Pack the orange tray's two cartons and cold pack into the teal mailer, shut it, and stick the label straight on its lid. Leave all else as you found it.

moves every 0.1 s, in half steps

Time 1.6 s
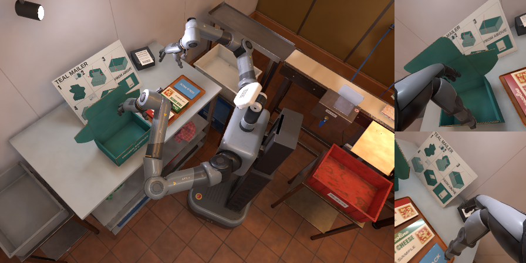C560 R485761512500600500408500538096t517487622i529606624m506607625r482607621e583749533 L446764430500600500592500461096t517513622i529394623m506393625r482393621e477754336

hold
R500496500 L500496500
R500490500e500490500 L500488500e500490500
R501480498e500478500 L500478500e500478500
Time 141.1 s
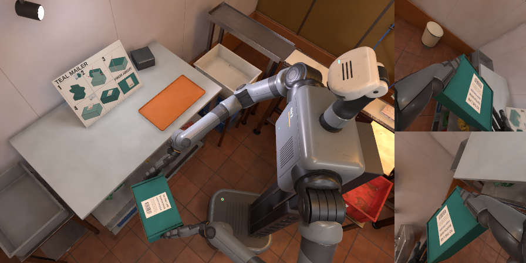C560 R483785350512521403419559503029t558603574i533643596m506653601r478644597e572724434 L497783315438523575554442561028t558397574i533357596m506347601r478355597e594712242

Li499502502r501501501 B508500511
Rm500488511r500500501 Lr501503503 B507500510
Rr500501500 Lr501501502 B506500509
Rr500499501 Li499501501r501501501 B505500507
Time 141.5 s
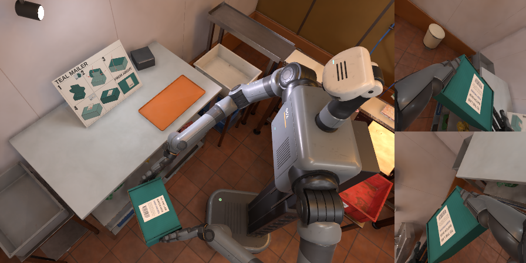C560 R480785346515521403419559500029t558603574i533643596m506653601r478645597e567724433 L495783312436523573552442563027t558397574i533358597m506347602r478356598e594712242

Rm500487513 Li499501501r501501500 B504500505
Rr500499500 Li499501501r501501500
Rm500486513 Li499501502r501502500 B501500501
Rr500499501 Li499501502r501502501 B501500501
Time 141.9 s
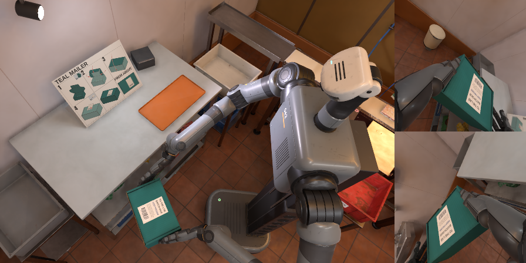C560 R479785345516521404419559500028t558603574i533643596m506653601r478644596e565724432 L495783311435523573551442563028t558397574i533357597m506347602r478357597e594712242

Rr500498502 Li499501501r501503502 B502500503
Rr500499502 Li499501501r501502502 B503500506
Ri500497504 Li499501501r501501502 B505500508
Li499501501m500512512r501501502 B507500510
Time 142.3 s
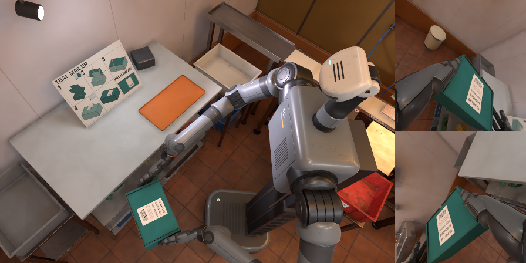C560 R478785343517521404419559498028t558603574i533643596m506653601r478644597e562724432 L494783309434523572550442564028t558397574i533358597m506347602r478357597e594712242

Li499501501r501502503 B508500512
Ri500497503 Li499501501m500512512r501502503 B509500514
Rm500487512 Li499501501m500512511r501502503 B509500514
Ri500498502 Li499501501m500513512r501503503 B510500514
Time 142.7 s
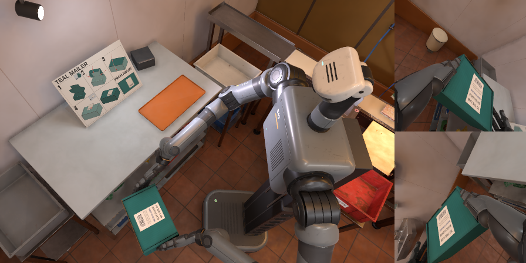C560 R474785338521521405419559495028t558603574i533642597m506652602r478644597e555724430 L492783304431523569547442566028t558397574i533357596m506347601r478356597e595712241

Ri500497503r500499500 Li499501502m500512511r501502503 B510500515
Li499501502m500513512r501502503 B510500516
Rm500488512 Li499501502r501502503 B510500515
Rr500499502 Li499501501r501502503 B510500514
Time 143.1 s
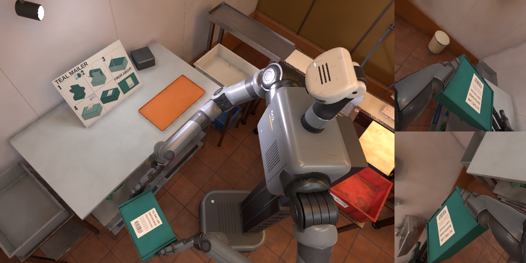C560 R471785332525521406419559491028t558603574i533642597m506653601r478644597e547724427 L490783299428523566544442568028t558397574i533357596m506347601r478356597e595712241

Ri500498502r500498502 Li499501501r501502502 B509500514
Rr500499502 Li499502502r501501501 B509500513
Rr500499501 Li499501501r501501501 B508500511
Li499501501r501502502 B506500509
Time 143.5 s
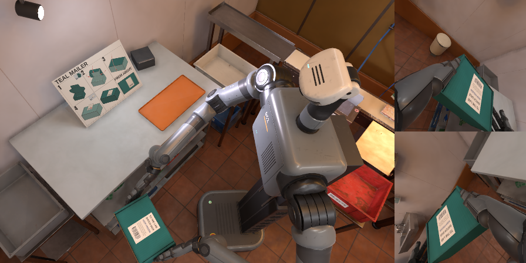C560 R468785326529521407420559488028t558603574i533643596m506653601r478644597e541724425 L488783294426523563542442570028t558397574i533357596m506347601r478356597e596712240

Ri500497503 Li499501501r501502502 B505500508
Li499501501r501502502 B504500505
Ri500497504 Li499501501m500513513r501502502 B502500503
Li499501501r501502502
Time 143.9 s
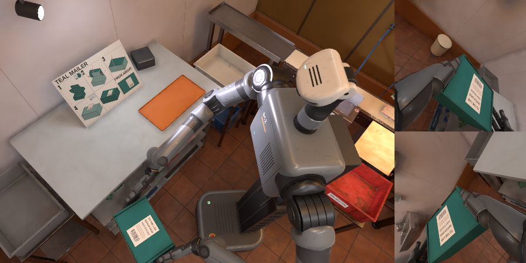C560 R467785324531521407420559487029t558603574i533643596m506653601r478644597e538724424 L487783293425523562541442571028t558397574i533357596m506347601r478356597e596712240

Li499501501r501502502 B502500502
Li499501502r501502503 B504500504
Li499501502r501502503 B505500508
Li499501502r501502503 B507500511
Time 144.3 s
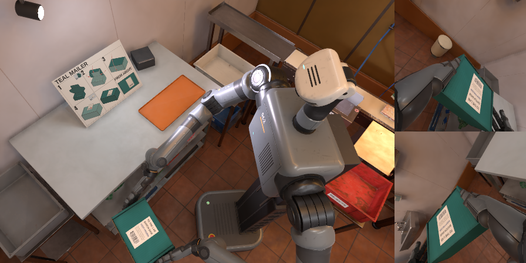C560 R466785322532521408420559486029t558603574i533643596m506653601r478644597e535724423 L487783291424523561540442571028t558397574i533357596m506347601r478356597e596712240

Li499501501r501502503 B509500514
Ri500497503 Li499500500r501502503 B510500515
Rm500487512 Li499501501r501501501 B509500515
Li499501501r501502502 B509500513
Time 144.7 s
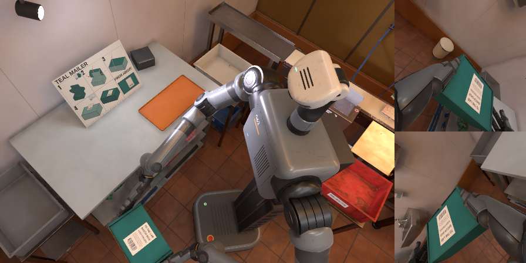C560 R463785316536521409421559482028t558603574i533643597m506653601r478644597e528724420 L485783285421523557536442573028t558397574i533357596m506347601r478356597e597712239

Li499502502r501502503 B508500512
Li499501501r501501501 B507500510
Li499501501r501501500 B505500507
Li499501501r501501500
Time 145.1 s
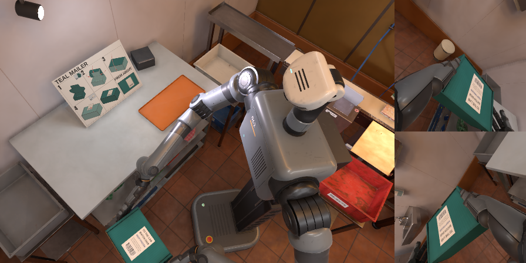C560 R461785312538521410421559480028t558603574i533643597m506653601r478644597e523724417 L484783282420523555534442574028t558397574i533357596m506347602r478356597e597712239

Li499501501r501501501
Li499501501r501502501 B501500498
Rr500500501 Li499501501r501502502 B501500495
Li499501501r501502502 B502500493
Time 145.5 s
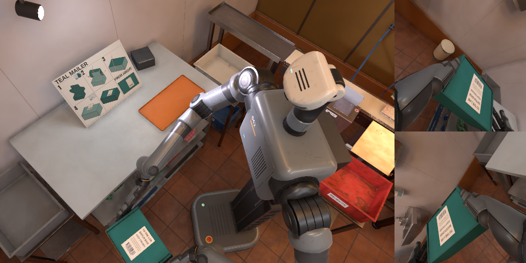C560 R461785313538521410421559481028t558603574i533643596m506653601r478645597e523724417 L484783283420523556535442574028t558397574i533357596m506347602r478356597e597712239

Li499501501r501502503 B502500490
Li499501502r501503503 B503500489
Li499501502r501503503 B503500488
Li499501501m500513512r501502503 B504500487
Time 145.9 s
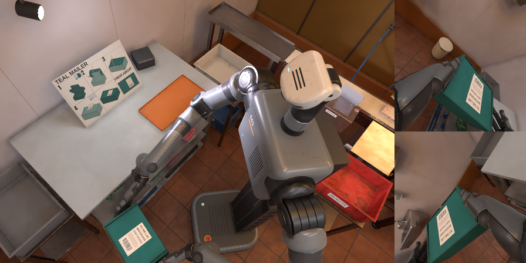C560 R458785317535521409421559483028t558603574i533643596m506653601r478645597e524724419 L480783286422523558537442573028t558397574i533357597m506347602r478357597e592712239

Li499501501r501503503 B504500486
Li499501501r501503503 B504500484
Li499501501r501501502 B505500484
Li499501501r501501502 B505500483
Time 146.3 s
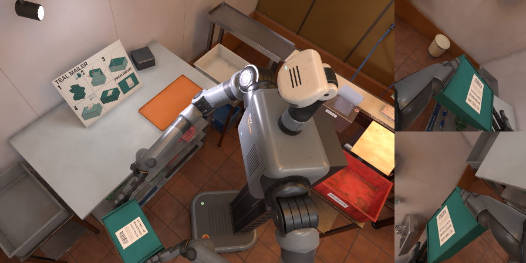C560 R455785323530521407420558487028t558603574i533643596m506653601r478645597e525724422 L475783291425523562541442571028t558397574i533358596m506347601r478356597e585712239

Rr500499500 Li499501501r501501502 B505500483
Li499501501r501502502 B505500483
Li499501501r501502502 B505500483
Ri500498503r500501499 Li499501501r501502502 B505500483
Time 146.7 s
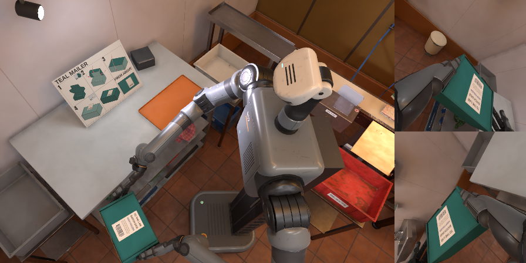C560 R451785330525521406419558491028t558603574i533642597m506652602r478644598e527724425 L470783297428523566544442568028t558397574i533357596m506347601r478356597e577712239

Rm500488511r500501498 Li499501502r501502502 B505500484
Rr500501498 Li499501502r501501502 B505500485
Ri500497503r500500498 Li499501502r501501502 B504500486
Ri499496504r500500498 Li499501501r501502502 B503500487
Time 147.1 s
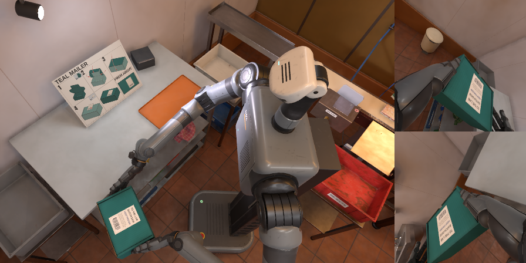C560 R449785336521521405419559495028t558603574i533643597m506652602r478644598e528724427 L466783302431523569547442566028t558397574i533357596m506347601r478355597e570712239

Rm500488512r500501497 Li499500500r501501502 B503500489
Ri500498502r500501496 Li499500500r501501501 B503500491
Rr500502495 Li499501501r501502502 B502500493
Rm500488512r500503494 Li499501501r501502502 B502500494
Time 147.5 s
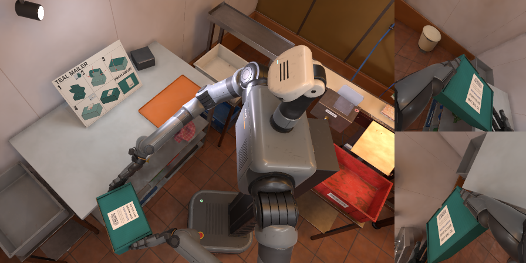C560 R447785339519521404419559497029t558603574i533643596m506653601r478645595e530724429 L464783305433523571549442565028t558397574i533357596m506347601r478356597e566712240

Rr500500499 Li499501501r501502501 B501500496
Rr500500502 Li499501501r501502502
Rr500499502 Li499501501r501502502 B500500499
Rr500498504 Li499501501r501503503 B501500497
